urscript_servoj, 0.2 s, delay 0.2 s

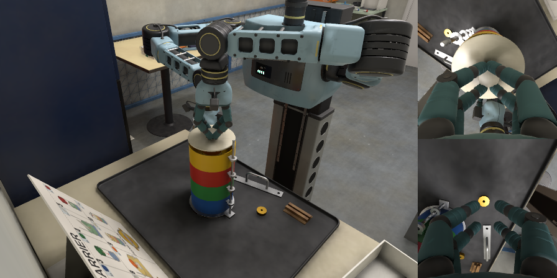R joints 93 32 -99 120 -92 82 72, 359 -55 103, 0 0 -100, -96 -28 0, 19, tips 18 -18 131, 19 18 131, -19 18 131, -19 -18 131. L joints 118 27 -104 95 -65 85 20, 459 66 251, 1 -3 -100, 72 -70 2, 0, tips 20 5 129, 19 -7 130, -19 -7 130, -19 11 130. Torso joints 673. Base. Camera 891 513 629, -57 -61 -55, -73 69 0
servoj([1.6182, 0.5524, -1.7336, 2.0917, -1.6051, 1.4280, 1.2496]) # right
rq_move(211) # right
set_thumb([0.018, -0.018, 0.131]) # right
set_index([0.019, 0.018, 0.131]) # right
set_middle([-0.019, 0.018, 0.131]) # right
set_ring([-0.019, -0.018, 0.131]) # right
servoj([2.0625, 0.4690, -1.8237, 1.6604, -1.1337, 1.4888, 0.3517]) # left
rq_move(255) # left
set_thumb([0.020, 0.005, 0.129]) # left
set_index([0.019, -0.007, 0.130]) # left
set_middle([-0.019, -0.007, 0.130]) # left
set_ring([-0.019, 0.011, 0.130]) # left
set_torso([0.673])
set_base([0.000, 0.000, 0.0000])

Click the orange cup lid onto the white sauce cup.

servoj([1.6170, 0.5481, -1.7339, 2.0870, -1.6058, 1.4274, 1.2494]) # right
rq_move(209) # right
servoj([2.0647, 0.4747, -1.8231, 1.6688, -1.1333, 1.4889, 0.3543]) # left
set_thumb([0.018, -0.004, 0.125]) # left
set_index([0.019, 0.009, 0.121]) # left
set_middle([-0.019, 0.009, 0.122]) # left
set_ring([-0.019, -0.007, 0.122]) # left
set_base([0.000, 0.000, 0.0002])
